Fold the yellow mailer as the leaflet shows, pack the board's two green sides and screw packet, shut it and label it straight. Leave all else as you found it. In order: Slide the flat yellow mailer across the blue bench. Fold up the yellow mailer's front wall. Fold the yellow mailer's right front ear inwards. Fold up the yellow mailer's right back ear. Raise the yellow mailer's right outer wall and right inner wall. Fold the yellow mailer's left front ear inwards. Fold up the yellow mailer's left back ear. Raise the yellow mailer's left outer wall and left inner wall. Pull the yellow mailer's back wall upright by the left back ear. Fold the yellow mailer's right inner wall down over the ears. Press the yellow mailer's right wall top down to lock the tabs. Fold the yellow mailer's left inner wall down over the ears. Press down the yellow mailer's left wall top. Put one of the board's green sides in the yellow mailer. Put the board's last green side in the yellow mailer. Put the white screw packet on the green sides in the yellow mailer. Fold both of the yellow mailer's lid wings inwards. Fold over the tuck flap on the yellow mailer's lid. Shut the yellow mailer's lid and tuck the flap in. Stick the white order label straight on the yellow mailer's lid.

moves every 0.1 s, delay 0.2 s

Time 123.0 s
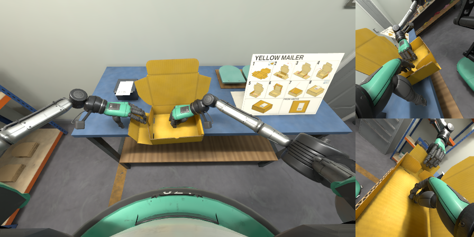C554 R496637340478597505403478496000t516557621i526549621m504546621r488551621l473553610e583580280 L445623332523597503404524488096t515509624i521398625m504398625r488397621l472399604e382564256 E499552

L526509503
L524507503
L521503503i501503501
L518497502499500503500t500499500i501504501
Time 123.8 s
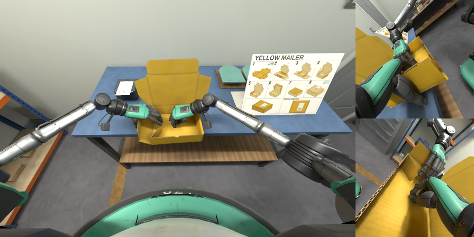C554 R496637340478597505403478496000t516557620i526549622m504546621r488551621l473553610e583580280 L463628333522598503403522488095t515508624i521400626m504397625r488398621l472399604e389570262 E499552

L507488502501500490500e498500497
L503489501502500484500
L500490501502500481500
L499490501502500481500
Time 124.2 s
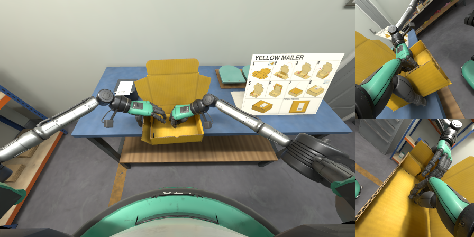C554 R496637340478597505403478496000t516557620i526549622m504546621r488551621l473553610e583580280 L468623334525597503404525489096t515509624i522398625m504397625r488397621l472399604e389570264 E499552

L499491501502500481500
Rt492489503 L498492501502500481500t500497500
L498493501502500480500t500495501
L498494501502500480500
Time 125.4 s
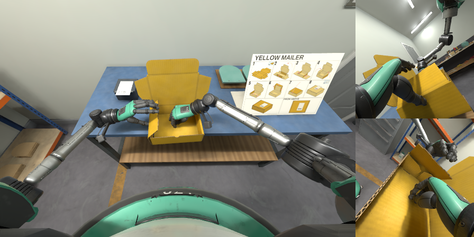C554 R496637340478597505403478496000t516556620i526548622m504546621r488551621l473553610e583580280 L468613333586550511450586494096t515508624i522398625m504397625r488397621l472399604e401587253 E499552

L502501501499501500500
hold
hold
Ri503505503 L502502501t500490502i499504500m500506500r500506500l501503502
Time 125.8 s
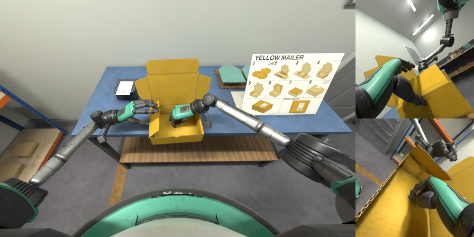C554 R496637340478597505403478496000t516556620i526548622m504546621r488551621l473553610e583580280 L468613333588547511453588495096t515508624i522398625m504398625r488397621l472399604e402588253 E499552

L502504501t500486501i499509500m500512500r500512500l501508504
L501506500t500486501i500511500m500513501r500513500l501509504
Rt492490503 L500506501t500488500i500510499m500513500r500512500l500511503
Rm499506504 L501506501t500487500i500510500m500506500r500505500l500508502
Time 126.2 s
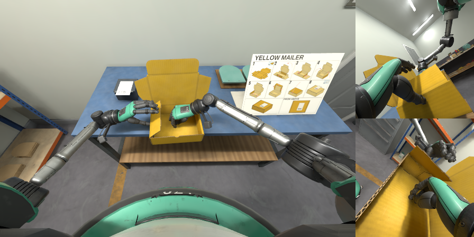C554 R496636340478597505403478496000t516556620i526548623m504546621r488551621l473553610e583580280 L468614333588547511453588494087t515504624i521403626m504403625r488403621l472402606e402588253 E499552

Rt492490502 L501506501t501493500i500504500m500505500r500505500l500505501
Ri503505503 L501506501500500501500t501493500i500505500m500504500r500504500l499500499
L502506501500500502500t501493500l499498498
L502507501499500504500t501494501m500502500l499497498
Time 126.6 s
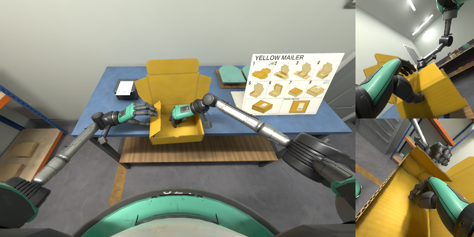C554 R496636340478597505403478496000t515555620i526548623m504546621r488551621l473553610e583580280 L467616333588547511453588494067t514497624i521415626m504414625r488414621l473417611e403588254 E499552

L503507502499500506500t501492501i500503500m500502500l500499498
L505508502498500510500t501485500i500507500m500504500
L507508501498500513500t500499500i501500500m500499500
L508509501498500516500t500502500i500498500m500499500
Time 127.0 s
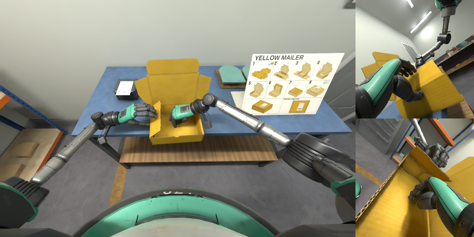C554 R496636340478597505403478496000t515554619i525547623m504545621r488551621l473553610e583580280 L467618333585552511448585494057t515489624i521418625m504418625r488417621l473415609e402587254 E499552

Ri503506503 L510509502498501517500t501505500m500498500
L509508502497501519500t501504500m500499500
L507506502497500518500
L505505501499499512500e491490505
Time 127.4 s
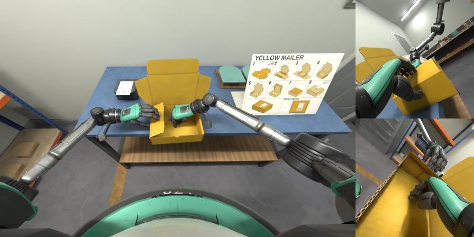C554 R496636340478597505403478496000t515554619i526547623m504545621r488551621l473553610e583580280 L468621333572569509431572492056t514489624i521418625m504418625r488417621l473415609e398584254 E499552

L502503501
Lt501499501
Lt501498501
L500501502499500501500t501499500i500503500m500503500r500503500l500504500
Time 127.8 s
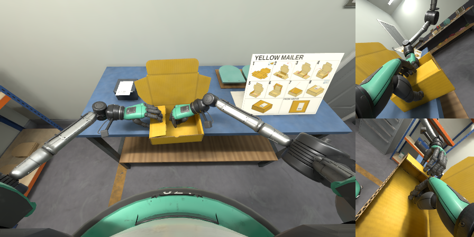C554 R496636340477597505403478496000t515554619i526547624m504545621r488551621l473553610e583580280 L470623333558581507420559491058t515491624i521418625m504417625r488417621l473415609e394580256 E499552

Rm498507504 L502503503499500506500t501500500i500508500m500508500r500508500l500510500
L504505503498500513500t500501500i500512500m500512500r500512500l500513500
Rt493491502 L504507503498501517500i500508500m500499500r500512500l500512500
L502508502498501517500t500490500i500499500m500498500r500501500l500499500
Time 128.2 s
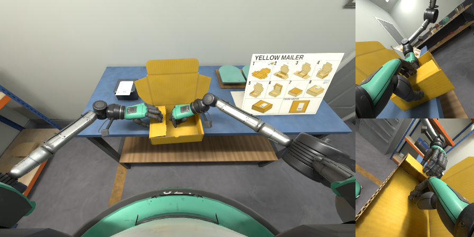C554 R496636340477597505403478496000t515554619i526547624m504545621r488551621l473553610e583580280 L470624334554584507417554490055t515491624i521422625m504420625r488422621l473422609e393579256 E499552

L502509502498501517500t500490499i500498499m500497499
L501509501498501517500t500490499i500500499m500503499r500498500l500496500
L502510501498501517500t500493499i500504499m500504499r500502500l500501500
L502511501498501517500i500505500m500504500r500501500l500503500
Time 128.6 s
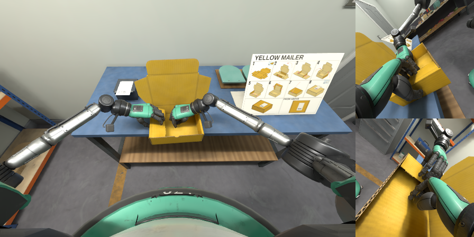C554 R496636340478597505403478496000t515553619i525547624m504545621r488551621l473553610e583580280 L470627334532595504406532490048t515486624i521425625m504421625r488426622l473425609e392575261 E499552

L502512501498502517500t500495500i500505500m500503500r500501500l500503500
L501512501498502515500r500501500
L500511500499502513500t500496500i500504500m500502500l500502500
L499511500499501511500t500496500m500502500l500502500
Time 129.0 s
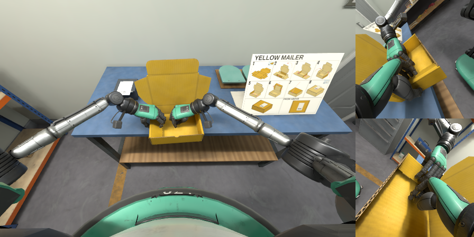C554 R496636340477597505403478496000t515553619i525547624m504545621r488551621l473553610e583580280 L469630334512599501401512491040t515482624i521428624m504425625r488427621l473427609e393572267 E499552

L499509501499501508500t500496500i500504500m500503500l500503500
L499507501499501506500
L499503501500501501500t500496499i500504500m500503500r500501500l500503500
Rt493492502 L499500501500500498500t500495499i500505500m500503500
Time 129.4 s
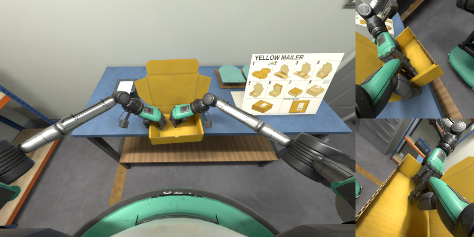C554 R496636340477597505403478496000t515553619i525547624m504545621r488551621l473553610e583580280 L469634334495600500400495493033t515478624i521431624m504428625r488429621l472430609e395572271 E499552

L498499501500500497500t500494499i500505499m500503500l500502500
Lt500493499i500506499m500503500r500501500l500502500
Rm498508504 Lt501492499i500508499m500503500l500502500
Lt501491498i500509498r500501500l500502500
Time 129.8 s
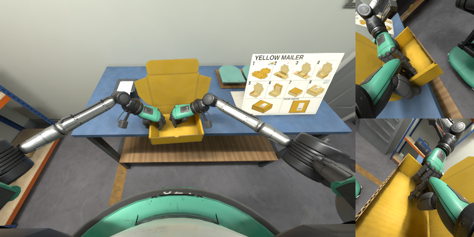C554 R496636340477597505403478496000t515553619i525547624m504545621r488551621l473553610e583580280 L468634333496600500400496493029t515476624i521433625m504431625r488429621l472432609e395572271 E499552

Lt501489498i500509498m500503500r500501500l500502500
Lt501488497i499509497m500503499r500502500l500503500
Rm498507504 Lt501487497i499509497m500503499
Rt494492502 Lt501485496i499511497m500504499r500502500
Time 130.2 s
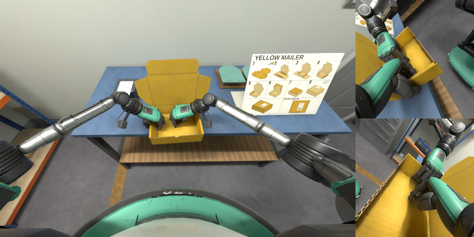C554 R496636340477597505403478496000t514553619i525547624m504545621r488551621l473553610e583580280 L468634333497600500400497493024t515474624i521436625m504434625r488431621l472435609e395572270 E499552

Lt501484496r500502500
Lt501482495i500512497l500501500
L501500502t502481495i500512496m500504499r500502500
Lt502479494i500513496m500505499r500502499l500501500
Ri503506502 Lt502478493i499514495r500502499l500501500
L500499501500500498500t502477493m500505498r500502500
L497497501500501493500t502476492i499515495r500501500e493497495
Rm498507504 L495495501500501489500t502474492i500516495m500506498r500501500l500501500
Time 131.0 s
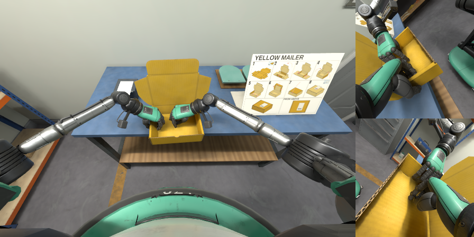C554 R496636340478597505403478496000t514552618i525547624m503546621r488551621l473553610e583580280 L468634333497600500400497493022t515473624i521437625m504436625r488435621l472438609e395572271 E499552

L494494502501500487500t503474491i500518494m500508497r500502500l500502500
L494493501501500485500t502474491i499520493m500509497
L494493501501500484500t502473490i499522492m501511496l501502500
L494493502501500486500t503471489i499522492m501511496r500503499
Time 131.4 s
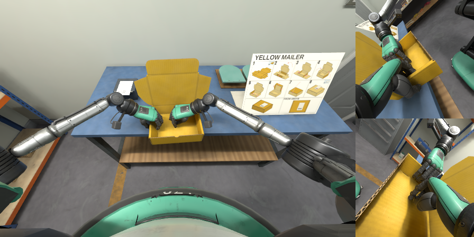C554 R496636339477597505403478496000t514552618i525547624m503546621r488551621l473553610e583580280 L467633333510599501401510494019t515470624i521436626m504436625r488436621l472439609e393572267 E499552

Lt503470488i499522491m501511496r500504499
hold
Lt503471488i499519492m500508497l500503499
hold
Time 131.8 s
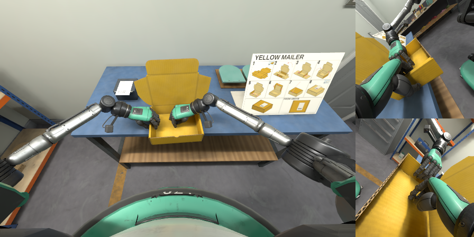C554 R496636340477597505403478496000t514552618i526548624m503547622r488551621l473553610e583580280 L466632333527596502404527495012t515468624i521441625m504441624r488439620l472440609e392574263 E499552

hold
Lt502472488i499515494m500506498r500501500
Lt501485495i499508497m500503499
Lt499500500i499500500m500499500r500499500l500499500
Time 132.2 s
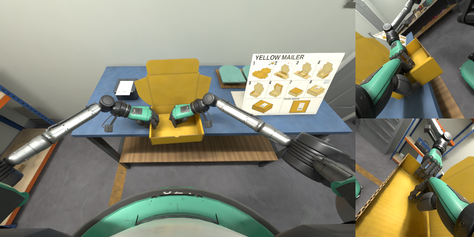C554 R496636340478597505403478496000t514552618i525547624m503547623r488551621l473553610e583580280 L466632333527596502404527495005t516465624i522446624m504445623r488441620l473442609e392574263 E499552

Lt500501500i499499500
Li500498500m500497500r500497500l500498500
L499501500499500500500t500499499m500498500r500499500l500498500
Lr500501500
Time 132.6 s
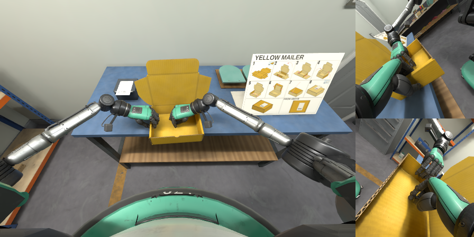C554 R496636340478597505403478496000t514552618i525547624m503547623r488551621l473553610e583580280 L466631334528596502404528495009t516468625i521445625m504444623r488441620l473441609e392574263 E499552

L501503500499500503500t500498499
Rm499505502 L503505500499500509500
L504506501499500514500
L505506501499500516500
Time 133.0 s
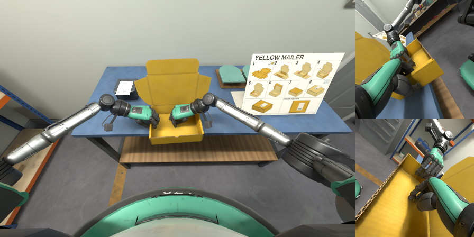C554 R496636340477597505403478496000t514552618i525547624m503548623r488551621l473553610e583580280 L466631333525597502403525494010t515468624i522444624m504442623r488441620l473439609e392573263 E499552

L505506501499500516500t500498500
L505506502499500516500t500497499
L504505502499500512500
L502503502500500506500t501496499
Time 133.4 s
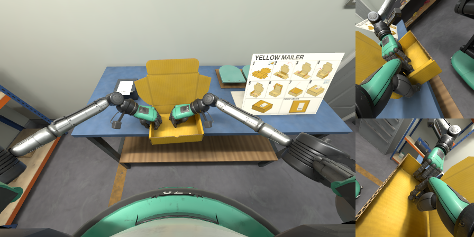C554 R496636340478597505403478496000t514552618i525547624m503548623r488551621l473553610e583580280 L467633333503600500400503494011t515469624i522444624m504442623r488441620l473439609e393571268 E499552

L501502501
L501501501
Lt500495499
Lt499501501i499502501m500502502r500502501l500504501
